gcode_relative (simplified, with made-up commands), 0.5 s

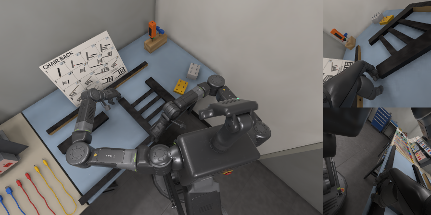R 205 181 18, -2 0 -100, -53 85 1, 21, tips 15 29 125, 24 64 126, 8 66 125, -10 40 66, -21 39 59. L 501 392 20, 2 0 -100, -54 84 -1, 20, tips 15 -29 124, 22 -65 125, 6 -64 125, -10 -40 66, -22 -39 60. Base. Camera -9 282 930, 39 -17 -90, -26 -96 7

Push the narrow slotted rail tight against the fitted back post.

T1 G91 G1 X-10.4 Y-6.1 Z0.4 A0.0 B0.0 C0.0 S19.1
T1 M100 (middle) -1.6 -2.1 0.2
T2 G91 G1 X10.0 Y5.6 Z0.2 A0.0 B0.0 C0.0 S19.3
T2 M100 (index) 2.8 1.8 0.1
